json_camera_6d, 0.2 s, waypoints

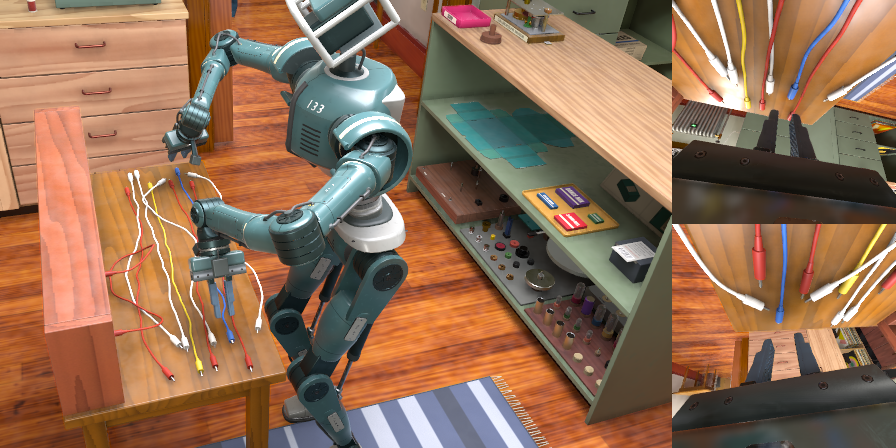R -443 -194 1999, -40 38 83, -79 31 -53, 29. L -235 183 1499, 14 99 5, 93 -15 32, 17. Base. Camera 1979, 7 -81 -58
{"right": {"position": [-0.443, -0.194, 1.999], "rotation": [0.459, 0.871, -0.176, -0.791, 0.312, -0.526], "gripper": 0.029}, "left": {"position": [-0.235, 0.183, 1.499], "rotation": [-0.326, -0.001, 0.945, 0.935, -0.151, 0.322], "gripper": 0.017}, "base": [0.000, 0.000, 0.000]}

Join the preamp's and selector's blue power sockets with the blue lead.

{"right": {"position": [-0.444, -0.192, 2.000], "rotation": [0.460, 0.871, -0.174, -0.791, 0.312, -0.526], "gripper": 0.029}, "left": {"position": [-0.235, 0.186, 1.502], "rotation": [-0.325, -0.002, 0.946, 0.935, -0.151, 0.321], "gripper": 0.020}, "base": [0.000, 0.000, 0.000]}
